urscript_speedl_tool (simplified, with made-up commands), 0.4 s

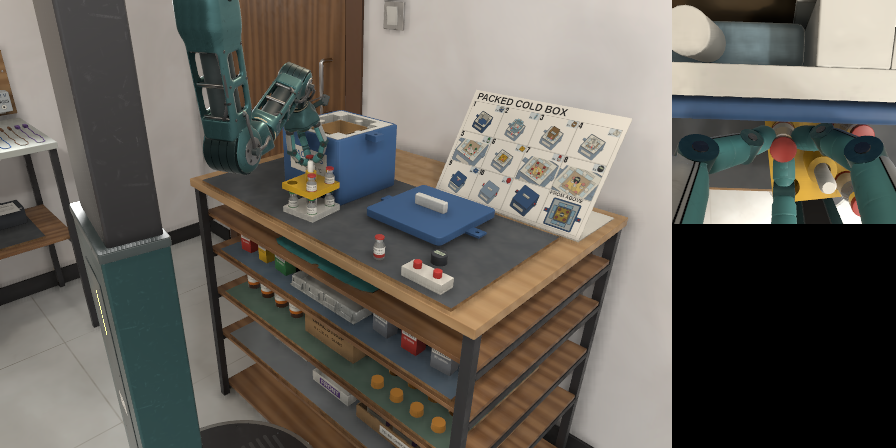R -70 440 1292, 18 97 18, 27 13 -96, 15, tips 0 -17 152, 14 8 152, -13 8 152. Base. Camera 1438, 0 44 90, 100 0 0

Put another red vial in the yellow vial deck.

speedl(in_tool([-0.006, 0.004, 0.030, 0.00, 0.00, 0.00]), a=5)
rq_move(255)
set_thumb([0.000, 0.000, 0.000])
set_index([0.000, 0.000, 0.000])
set_middle([0.000, -0.002, 0.000])
set_base([0.000, 0.000, 0.000])
